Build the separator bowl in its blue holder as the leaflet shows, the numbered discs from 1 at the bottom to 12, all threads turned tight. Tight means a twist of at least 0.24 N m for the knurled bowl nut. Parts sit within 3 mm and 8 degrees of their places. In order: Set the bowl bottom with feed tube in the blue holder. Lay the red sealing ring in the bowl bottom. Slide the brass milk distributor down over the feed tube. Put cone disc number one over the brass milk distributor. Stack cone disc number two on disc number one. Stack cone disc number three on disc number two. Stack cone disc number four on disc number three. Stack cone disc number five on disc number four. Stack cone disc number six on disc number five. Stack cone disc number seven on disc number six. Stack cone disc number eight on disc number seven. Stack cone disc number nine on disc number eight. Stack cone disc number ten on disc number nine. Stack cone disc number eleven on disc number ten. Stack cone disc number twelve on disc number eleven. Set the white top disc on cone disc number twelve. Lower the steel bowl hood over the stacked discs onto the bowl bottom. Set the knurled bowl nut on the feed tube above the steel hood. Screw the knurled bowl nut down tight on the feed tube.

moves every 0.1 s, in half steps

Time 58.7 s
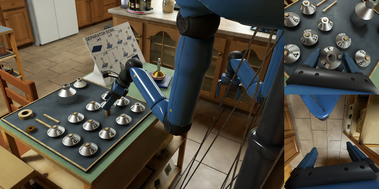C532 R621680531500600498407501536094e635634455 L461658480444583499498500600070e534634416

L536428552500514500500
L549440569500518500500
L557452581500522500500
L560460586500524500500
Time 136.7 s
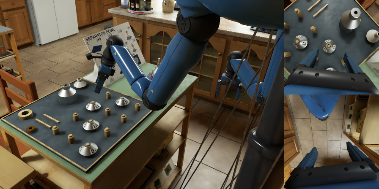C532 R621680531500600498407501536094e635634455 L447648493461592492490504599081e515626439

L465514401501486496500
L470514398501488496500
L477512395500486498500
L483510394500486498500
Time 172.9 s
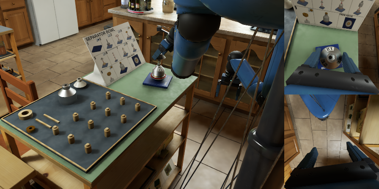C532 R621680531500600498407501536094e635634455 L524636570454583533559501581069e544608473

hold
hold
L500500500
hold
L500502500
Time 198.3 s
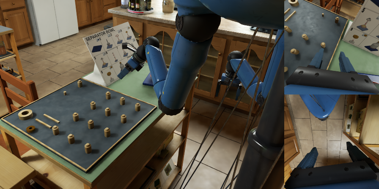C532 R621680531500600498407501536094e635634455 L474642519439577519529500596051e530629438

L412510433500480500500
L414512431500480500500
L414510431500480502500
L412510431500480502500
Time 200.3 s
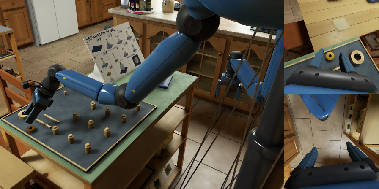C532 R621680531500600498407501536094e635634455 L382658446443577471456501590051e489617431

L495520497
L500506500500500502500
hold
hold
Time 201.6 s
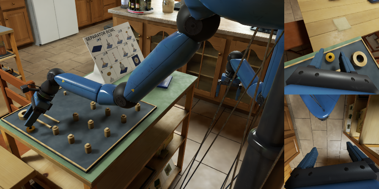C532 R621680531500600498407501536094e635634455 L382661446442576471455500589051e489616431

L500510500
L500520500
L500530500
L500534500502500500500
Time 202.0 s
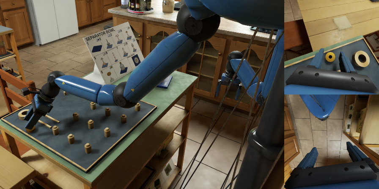C532 R621680531500600498407501536094e635634455 L381665446443576471455500589051e488616431

L500532500
L500526500
L500514500
hold
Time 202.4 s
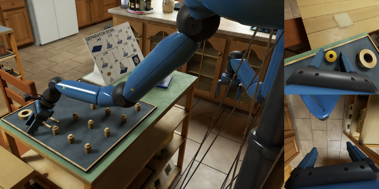C532 R621680531500600498407501536094e635634455 L381671446443577471455500589051e488616431

hold
L500498500500500500475
hold
hold
hold
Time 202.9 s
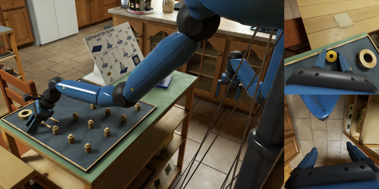C532 R621680531500600498407501536094e635634455 L381671446442577471455500589035e488616431

hold
hold
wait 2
L500480500
L504460501
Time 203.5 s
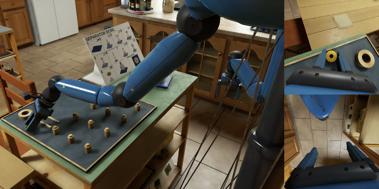C532 R621680531501600498407501536094e635634455 L381668446442577472455499589035e488616431

L518446512500504500500
L535440528500508500500
L555452548500514500500
L575472564500518500500
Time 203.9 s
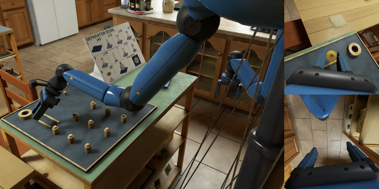C532 R621680531501600498407501536094e635634455 L391657454440577477463499593035e495620431

L582482570498520500500
L581482572498520500500
L581482572500520500500
L582484570500522500500
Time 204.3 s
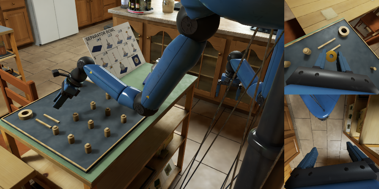C532 R621680531501600498407501536094e635634455 L409653470437576486477500597035e507626432

L582484570500522500500
L584482570500520498500
L583482572500520498500
L581482572500520500500
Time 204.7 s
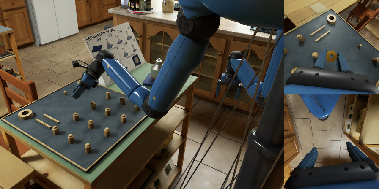C532 R621680531501600498407501536094e635634455 L427650485436577496493500600035e516628432

L581482572500520500500
L584482570500520500500
L584482570500522500500
L582482570500522500500
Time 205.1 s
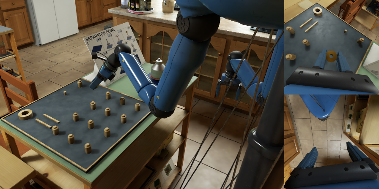C532 R621680531501600498407501536094e635634455 L445646501436576506509500600035e522629434

L581482572500520498500
L583482572500520498500
L584482570502520500500
L582482570502520500500
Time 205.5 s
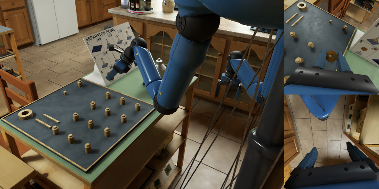C532 R621680531501600498407501536094e635634455 L463642517437576516524499597035e526629438

L582482570500520500500
L584482570500522500500
L584482570500522498500
L584482568500520498500
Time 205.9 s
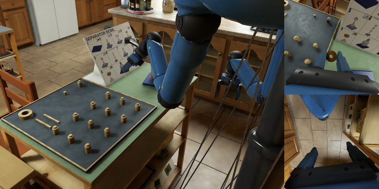C532 R621680531501600498407501536094e635634455 L481638532441577525539499592035e530626445

L584480570500520500500
L584480570500522500500
L584482568500522500500
L584482568500520498500
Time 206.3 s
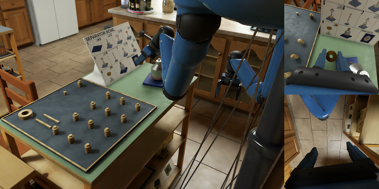C532 R621680531501600498407501536094e635634455 L500634548445577534553500585035e535622454

L584484568502518498500
L584488568502516500500
L582494566500512500500
L575496560500508500500
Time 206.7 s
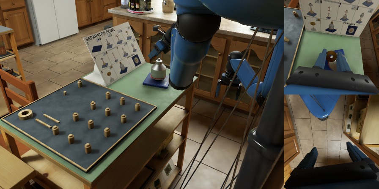C532 R621680531501600498407501536094e635634455 L518632563449577539561500579035e541616464

L556500546
L537502528
L518500514
L505498505
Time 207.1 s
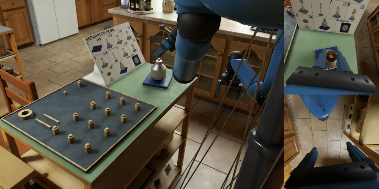C532 R621680531500600498407501536094e635634455 L525632569450576540562500578035e545611469

L500498500
hold
hold
L502510498
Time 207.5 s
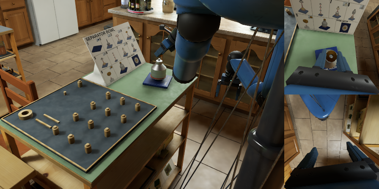C532 R621680531500600498407501536094e635634455 L525632569450577540562500578035e545611470

L502520498
L502524498
L500520498
L500512498500502498500
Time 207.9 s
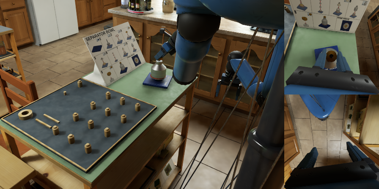C532 R621680531500600498407501536094e635634455 L525637569450576540562500578035e546612468

hold
hold
hold
L502504500498500498511
hold
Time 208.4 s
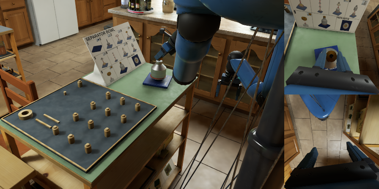C532 R621680531500600498407501536094e635634455 L525637569450577540563500578035e545612468

hold
L500504500
hold
L500500500500500500500
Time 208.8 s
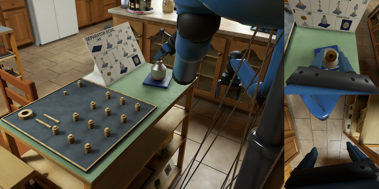C532 R621680531500600498407501536094e635634455 L525638569451577540563500578046e545612468

L500498498498500498500
L500498498495500493500
L500500500490500488500
L502502500485500483500
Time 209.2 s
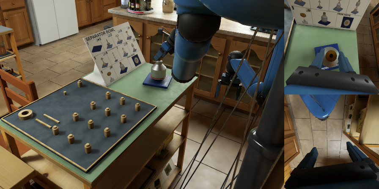C532 R621680531500600498407501536094e635634455 L525638569456582536563499578046e544611470

L502504498482500478500
L500504498481500476500
L502504498479500475500
L503502496479500475500
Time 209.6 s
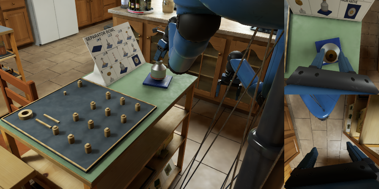C532 R621680531500600498407501536094e635634455 L526639569472593523563500578046e541604477

L503500496479500473500
L503500496479500473500
L502498498481500476500
L503500496481500476500
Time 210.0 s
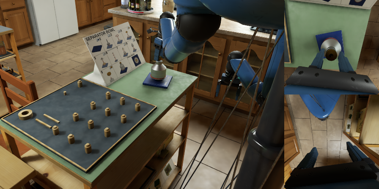C532 R621680531500600498407501536094e635634455 L526639568491599508562500578046e536595484

L503500496484500480500
L502498498489500485500
L500498500494476491500
L500498500498434498500
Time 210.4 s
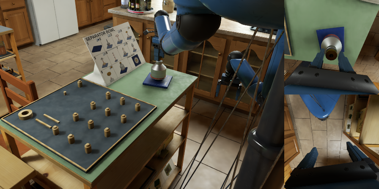C532 R621680531500600498407501536094e635634455 L527639568501600500551500586046e532588488

L500500498500406500500
L500500498500398500500
L500500500500398500500
L500500500500398500500
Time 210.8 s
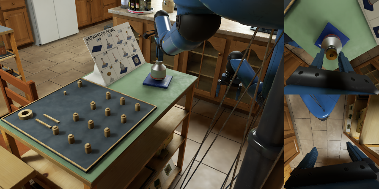C532 R621680531500600498407501536094e635634455 L527639568500600500477500597046e532588488

L500500500500396500500
L500500498498396500500
L500498498498398500500
L500498500500398500500
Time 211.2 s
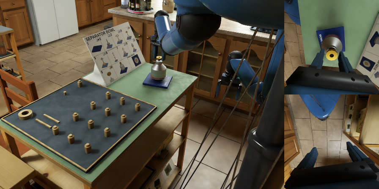C532 R621680531500600498407501536094e635634455 L527639568500600500415500552046e532588488

L500498500500396500500
L500500500500396500500
L500500500500396500500
L500500500500396500500
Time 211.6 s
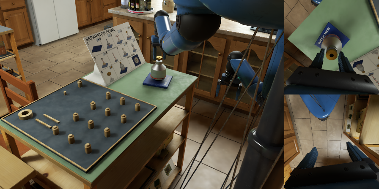C532 R621680531500600498407501536094e635634455 L527639568500600500403500476046e532588488

L500500500498398500500
L500500500498398500500
L500498500500396500500
L500498498500396500500
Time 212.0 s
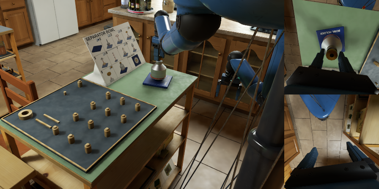C532 R621680531500600498407501536094e635634455 L527639568500600500448500415046e532588488

L500498498500396500500
L500500500500398500500
L500500500500398500500
L500500500500398500500
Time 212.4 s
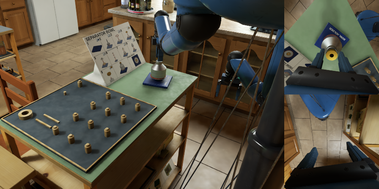C532 R621680531500600498407501536094e635634455 L527639568501600500523500403046e532588488

L500500500500420500500
L500500500500460500500
hold
hold
L500498498500502500480
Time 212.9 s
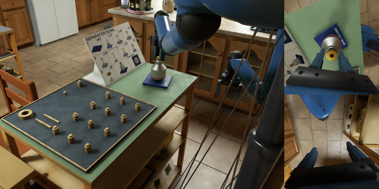C532 R621680531500600498407501536094e635634455 L527639568501600500549500413046e532588488

L502496498
L502498498500500502500
L500500500500506502500
L500500500500546500500
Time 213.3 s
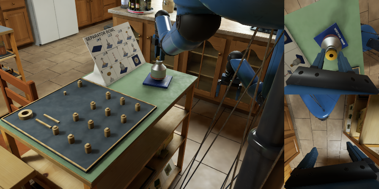C532 R621680531500600498407501536094e635634455 L527639568500600500547500412035e533588488

L500498500498586500500
L500500500500604500500
L500500498500608498500
L500500498500608500500
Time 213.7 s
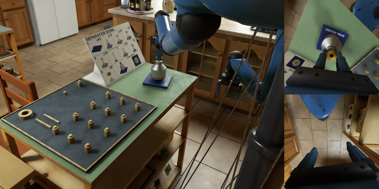C532 R621680531500600498407501536094e635634455 L527639568500600500476500403033e533588488

L500500500500608500490
L500500500498608500500
L500500500500608500500
L500500500500608500500
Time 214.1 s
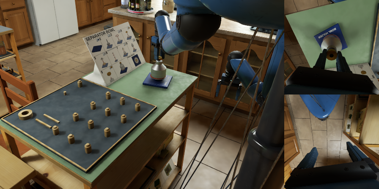C532 R621680531500600498407501536094e635634455 L527639568500600500413500451033e533588488

L500500500500608500500
L500500500500608498500
L500500500500608498500
L502500500500610500500
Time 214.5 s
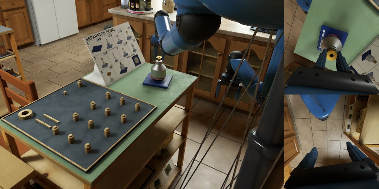C532 R621680531500600498407501536094e635634455 L527639567500600500405500530032e532588488

L502500500500608500500
L502500500500608500500
L500500500500608498500
L500500500500608498500
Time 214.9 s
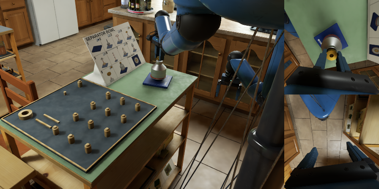C532 R621680531500600498407501536094e635634455 L527639568500600500457500590032e533588488

L502500500500608500500
L502500498500608500500
L502500498500608500500
L500500500498608498500
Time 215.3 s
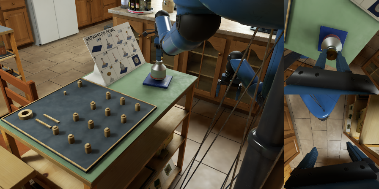C532 R621680531500600498407501536094e635634455 L527639568499600500537500593032e533589488

L500500500498608498500
L500500498500608498500
L502500498500602500500
L502500498500564500500
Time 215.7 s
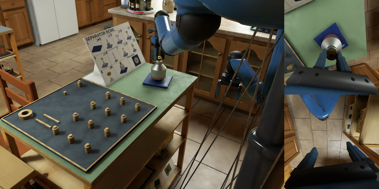C532 R621680531500600498407501536094e635634455 L527639568500600500592500538032e533588488

hold
hold
hold
L500500498498500500511
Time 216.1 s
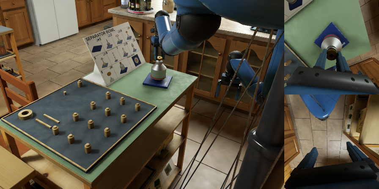C532 R621680531500600498407501536094e635634455 L527639568500600500596500529032e533589488

hold
hold
hold
hold
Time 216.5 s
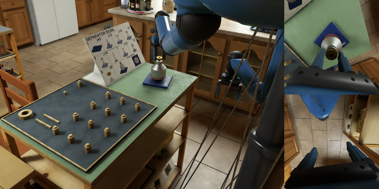C532 R621680531500600498407501536094e635634455 L527639567500600500596500529043e533588488

hold
L500498502500476500500
L500500502500434500500
L500500500500406500500
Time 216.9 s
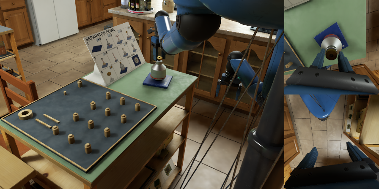C532 R621680531500600498407501536094e635634455 L527639568500600499581500558043e533588488

L500498498500398500500
L500498498500398500500
L500500500500398500500
L500500500500396502500
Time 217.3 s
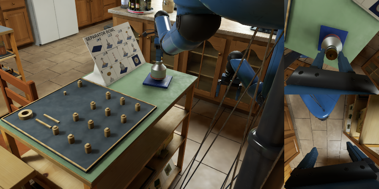C532 R621680531500600498407501536094e635634455 L527639568500600500517500599043e532588488

L500498500500396502500
L500498500500398500500
L500498500500398500500
L500500500500396500500
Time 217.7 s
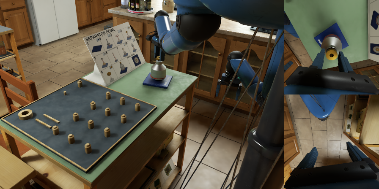C532 R621680531500600498407501536094e635634455 L527639568500600500442500582043e532588488

L500500500500396500500
L500500498500396500500
L500498498500396502500
L500498500500396502500
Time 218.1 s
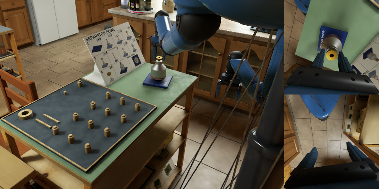C532 R621680531500600498407501536094e635634455 L527639568500600500401500516043e533588488

L500500500500398500500
L500500500500398500500
L500500500500396500500
L500498500500396500500
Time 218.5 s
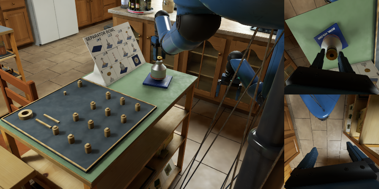C532 R621680531500600498407501536094e635634455 L527639568500600500419500442043e533588488

L500498498500398500500
L500498500500398500500
L500500500500396500500
L500500500500396500500
